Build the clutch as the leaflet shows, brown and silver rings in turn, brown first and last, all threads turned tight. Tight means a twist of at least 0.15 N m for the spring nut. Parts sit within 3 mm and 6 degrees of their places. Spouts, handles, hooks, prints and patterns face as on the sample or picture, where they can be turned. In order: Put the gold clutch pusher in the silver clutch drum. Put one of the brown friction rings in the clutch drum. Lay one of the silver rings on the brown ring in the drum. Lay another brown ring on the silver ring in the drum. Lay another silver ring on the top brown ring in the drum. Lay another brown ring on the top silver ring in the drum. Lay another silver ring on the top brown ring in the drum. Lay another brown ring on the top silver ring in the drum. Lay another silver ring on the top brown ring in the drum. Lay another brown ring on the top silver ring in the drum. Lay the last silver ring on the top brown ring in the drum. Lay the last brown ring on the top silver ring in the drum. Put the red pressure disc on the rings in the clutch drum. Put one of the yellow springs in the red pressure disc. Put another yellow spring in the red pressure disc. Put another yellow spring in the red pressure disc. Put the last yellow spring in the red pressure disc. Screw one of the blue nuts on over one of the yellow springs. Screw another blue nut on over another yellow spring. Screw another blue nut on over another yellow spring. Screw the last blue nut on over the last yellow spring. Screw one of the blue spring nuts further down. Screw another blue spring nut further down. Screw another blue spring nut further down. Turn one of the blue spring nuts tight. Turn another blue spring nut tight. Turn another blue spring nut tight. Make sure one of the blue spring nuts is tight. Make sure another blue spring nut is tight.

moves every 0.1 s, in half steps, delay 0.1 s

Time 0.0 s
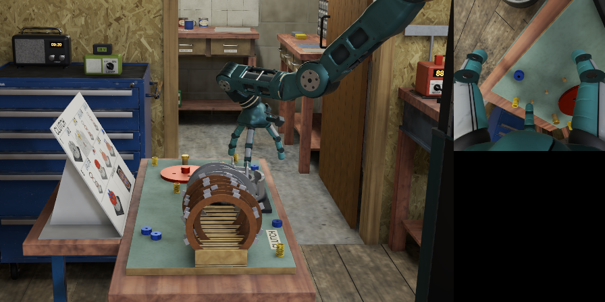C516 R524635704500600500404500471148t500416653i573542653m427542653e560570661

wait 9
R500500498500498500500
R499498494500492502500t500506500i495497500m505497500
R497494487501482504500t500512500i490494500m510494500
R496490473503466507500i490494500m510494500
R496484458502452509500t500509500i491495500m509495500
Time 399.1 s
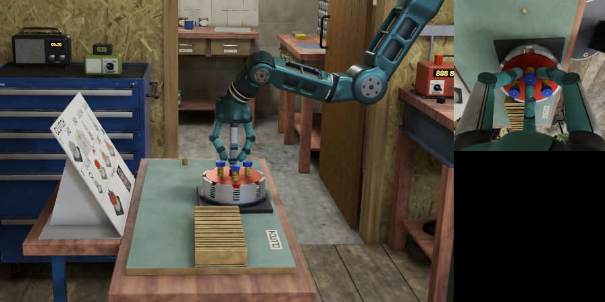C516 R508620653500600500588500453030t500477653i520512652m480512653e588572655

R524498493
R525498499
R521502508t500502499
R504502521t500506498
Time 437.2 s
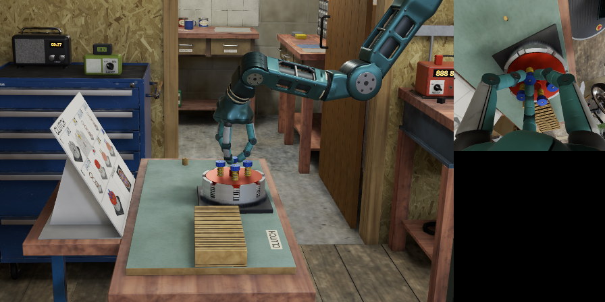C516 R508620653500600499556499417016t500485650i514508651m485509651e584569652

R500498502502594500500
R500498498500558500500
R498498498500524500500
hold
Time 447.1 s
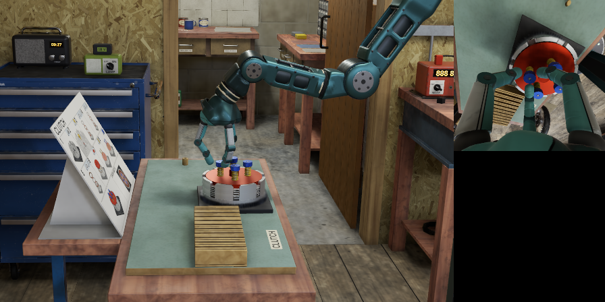C516 R500619644500600500600500495030t500476653i520512653m480511652e583569653

R500504500t500505500
R500502500500502498500t500505500i495497500m504498500
R500500500500506498500t500505500i499500500m504498500
R498498500500526500500t500505500m499500500
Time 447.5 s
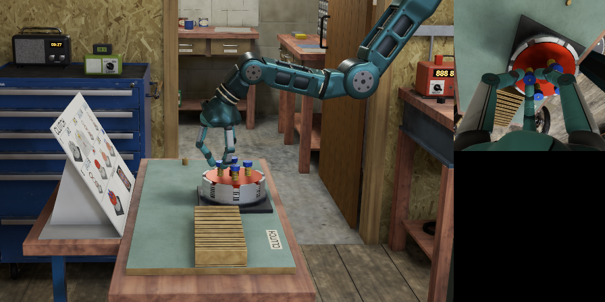C516 R500620644500600500600500494021t500482653i516509653m483510653e583569653

R498500500500552500500t500505497i492495496m507496496
R500500500502580500500t500514492i480488488m518489489
R502500500502600500500t500517490i474485484m524487485
R500498498500608500500t500518490i473485482m526485483
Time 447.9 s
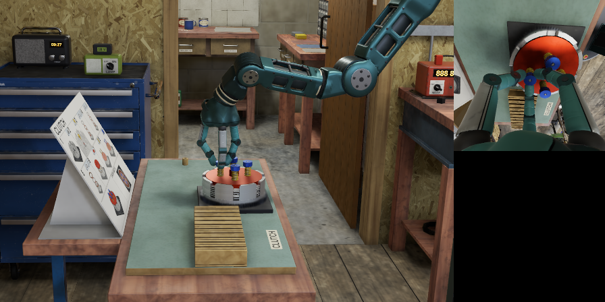C516 R500620644501600500589500454017t500485652i515509652m484509652e581567651

R500498500500606500500t500521488i472484480m528484481
R498498500502594500500t500523486i469483477m530483478
R498498498502574500500m531483477
R498498500502544500500i469483477m530483478
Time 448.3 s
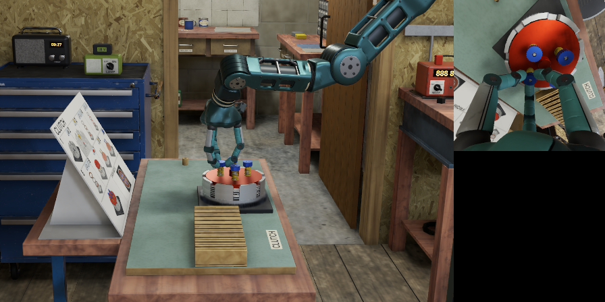C516 R500620644500600500539500408016t500485651i515508652m485509652e572559645

R500498500500518500500i469483477m530483478
hold
R501498496t500519489i468483477m530484478
Rt500515492i475486484m524487485
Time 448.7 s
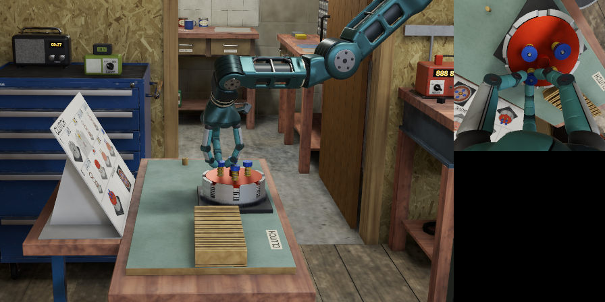C516 R500620644500600500527500404016t500487650i516509652m485509652e568555644

Rt500505498i491495496m509495496
Rt500499500i501500500m499500500
hold
Rt500499499i501501499m498501499
Rt500499499i501501499
